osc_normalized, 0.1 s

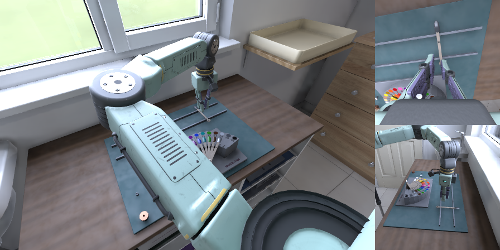R 720 -280 90, -2 0 -100, -22 -98 0, 14. Base. Camera 273 91 546, 60 -38 -70, -57 -82 -3

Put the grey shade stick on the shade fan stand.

[0.030, -0.013, -0.072, 0.001, 0.004, 0.070, 0.76, 0.000, 0.000, 0.000]
